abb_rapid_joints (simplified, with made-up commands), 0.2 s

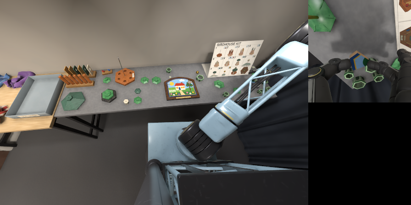R joints 51 51 -6 79 3 38 -32, 554 -702 64, 10 -20 -97, 91 -39 17, 37, tips 0 -32 158, 30 103 173, 0 28 160, -30 100 174. Torso joints 472. Base. Head -2 63. Camera 4 200 804, 45 -1 -89, -3 -100 0
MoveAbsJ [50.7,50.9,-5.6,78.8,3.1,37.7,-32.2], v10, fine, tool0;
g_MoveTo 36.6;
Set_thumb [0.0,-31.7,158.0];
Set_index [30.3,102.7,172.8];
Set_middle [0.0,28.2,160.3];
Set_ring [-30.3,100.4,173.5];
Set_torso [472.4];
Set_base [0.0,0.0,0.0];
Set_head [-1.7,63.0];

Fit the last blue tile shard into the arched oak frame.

MoveAbsJ [54.6,46.3,2.3,86.4,0.7,34.7,-47.4], v300, fine, tool0;
g_MoveTo 21.6;
Set_thumb [0.0,-28.8,156.8];
Set_index [30.3,102.3,173.0];
Set_middle [0.0,22.6,158.4];
Set_ring [-30.3,100.7,173.3];
Set_head [-1.6,63.0];
